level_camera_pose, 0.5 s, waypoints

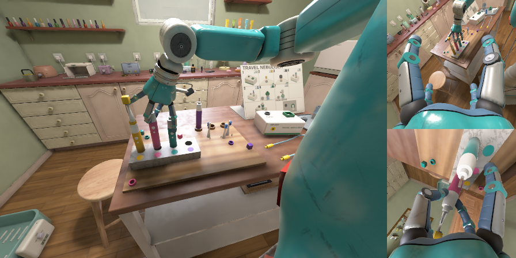R -125 185 347, -43 90 10, -25 -1 -97, 18, tips 0 -16 122, 76 0 122, 0 15 122, -84 0 118. L -356 -70 -8, 49 40 78, 86 -40 -33, 126, tips 0 73 123, 73 0 123, 0 -73 123, -73 0 123. Base. Head -49 33. Camera 349, 0 55 84, 100 0 0
R469546337457590510475499403018t500500500i500500500m500500500r500500500 L411482248549540578586460467126t500500500i500500500m500500500r500500500 B500500500 E500500

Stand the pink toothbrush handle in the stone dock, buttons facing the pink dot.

R469548336457590512474501403003t500515492m500480488 E501500
